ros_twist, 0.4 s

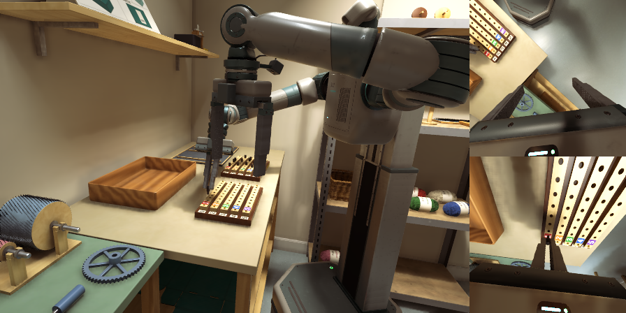R 631 108 873, 17 40 -90, -92 38 0, 11. L 603 460 1065, 0 -1 -100, -50 87 0, 128. Base. Camera 708 1022 1229, -17 -95 -26, -99 16 5

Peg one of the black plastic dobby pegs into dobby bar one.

right_twist: {linear: {x: 0.000, y: 0.001, z: -0.044}, angular: {x: 0.00, y: 0.00, z: 0.00}}
right_gripper: {position: 0.007}
left_twist: {linear: {x: 0.000, y: 0.000, z: 0.000}, angular: {x: 0.00, y: 0.00, z: 0.00}}
left_gripper: {position: 0.128}
cmd_vel: {linear: {x: 0.000, y: 0.000}, angular: {z: 0.000}}
